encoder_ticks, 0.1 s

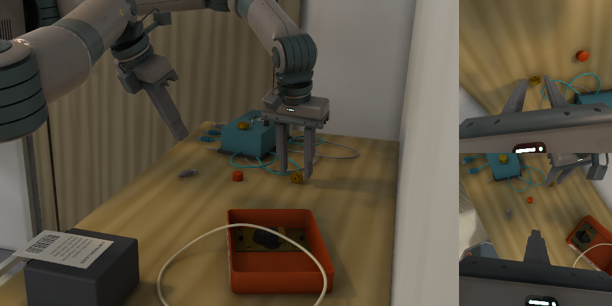R joints 87 21 -79 126 70 -82 47, 510 64 146, 29 38 -88, 84 -55 4, 0. L joints 101 28 -116 83 94 -79 -44, 696 244 35, 2 21 -98, -99 11 1, 45. Torso joints 681. Base. Camera 944 -843 466, -32 88 -34, 94 35 2
3034,2287,1144,3478,2848,1118,2580,0,3197,2367,724,2991,3117,1144,1551,45,681,0,0,2048

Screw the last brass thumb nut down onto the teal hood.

3034,2287,1144,3478,2848,1117,2581,0,3171,2435,780,2985,3173,1194,1473,45,681,0,0,2048
